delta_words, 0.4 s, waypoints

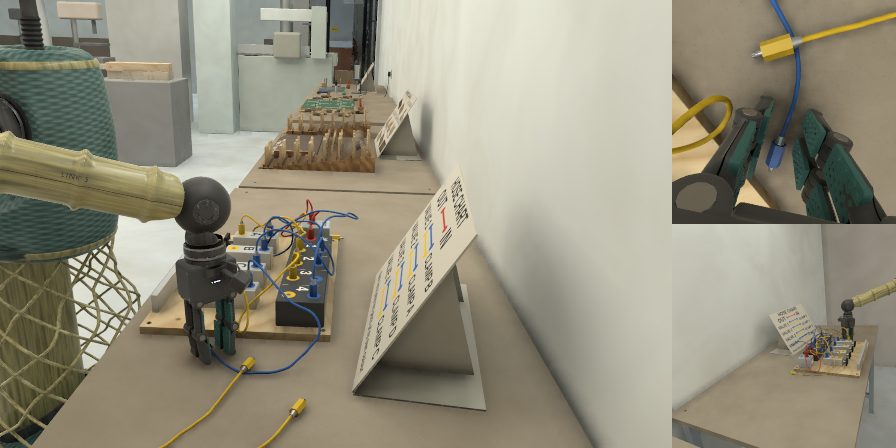R -185 479 769, 4 100 -5, -77 0 -64, 30. Base. Camera 501, 1 33 94, 100 -3 0

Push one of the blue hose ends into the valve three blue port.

R down 2 tipaway 0 close 10 B500500500
